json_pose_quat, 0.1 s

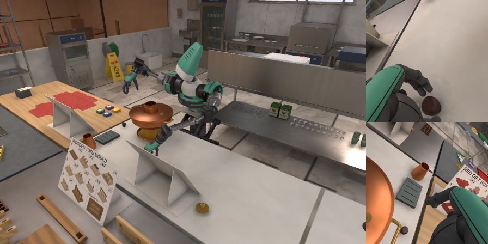R 482 -267 307, 0 0 -100, 100 -8 0, 92, tips 15 -7 124, 23 99 127, 6 101 126, -10 40 66, -21 39 59. L 725 163 30, 0 0 -100, -72 69 0, 42, tips 15 -18 124, 23 -75 125, 7 -75 125, -10 -40 66, -21 -39 60. Base. Camera 1580 1115 981, -68 -55 -48, -62 78 0
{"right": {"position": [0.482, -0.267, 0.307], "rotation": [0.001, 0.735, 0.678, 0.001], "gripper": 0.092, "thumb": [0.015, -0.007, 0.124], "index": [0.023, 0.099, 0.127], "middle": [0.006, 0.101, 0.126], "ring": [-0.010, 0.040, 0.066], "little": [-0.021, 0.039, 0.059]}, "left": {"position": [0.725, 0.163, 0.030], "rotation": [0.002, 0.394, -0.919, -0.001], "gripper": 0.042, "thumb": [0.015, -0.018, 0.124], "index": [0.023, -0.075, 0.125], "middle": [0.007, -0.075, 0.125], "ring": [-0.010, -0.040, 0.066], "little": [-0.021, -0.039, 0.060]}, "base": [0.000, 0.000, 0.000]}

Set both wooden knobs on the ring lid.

{"right": {"gripper": 0.074, "thumb": [0.015, 0.005, 0.125], "index": [0.024, 0.093, 0.126], "middle": [0.006, 0.091, 0.126], "ring": [-0.010, 0.040, 0.065], "little": [-0.022, 0.039, 0.059]}, "left": {"gripper": 0.034, "thumb": [0.015, -0.023, 0.124], "index": [0.023, -0.070, 0.125], "middle": [0.007, -0.070, 0.125], "ring": [-0.010, -0.041, 0.065]}}
